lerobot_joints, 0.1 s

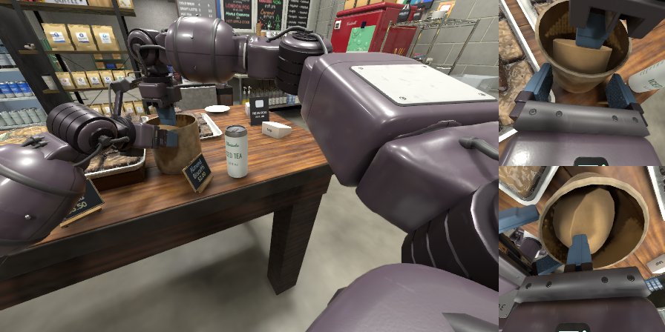R joints 109 53 -81 73 -76 93 1, 729 -177 1174, 1 0 -100, 68 -74 1, 0. L joints 74 21 -37 96 -138 63 21, 690 -127 1149, 57 -67 -47, -76 -65 -1, 88. Torso joints 211. Camera 194 -55 1340, 66 -52 -54, -61 -79 0
{"right_j1.pos": 109.4, "right_j2.pos": 53.5, "right_j3.pos": -81.2, "right_j4.pos": 73.4, "right_j5.pos": -75.6, "right_j6.pos": 93.2, "right_j7.pos": 0.9, "right_grip.pos": 0, "left_j1.pos": 74.3, "left_j2.pos": 20.7, "left_j3.pos": -37.0, "left_j4.pos": 96.0, "left_j5.pos": -138.5, "left_j6.pos": 63.5, "left_j7.pos": 20.7, "left_grip.pos": 94, "t1.pos": 210.7}

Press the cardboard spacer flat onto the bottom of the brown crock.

{"right_j1.pos": 108.5, "right_j2.pos": 52.9, "right_j3.pos": -81.3, "right_j4.pos": 73.6, "right_j5.pos": -75.7, "right_j6.pos": 92.4, "right_j7.pos": 1.1, "right_grip.pos": 0, "left_j1.pos": 74.5, "left_j2.pos": 20.5, "left_j3.pos": -37.1, "left_j4.pos": 95.4, "left_j5.pos": -138.5, "left_j6.pos": 63.3, "left_j7.pos": 20.6, "left_grip.pos": 94, "t1.pos": 210.5}
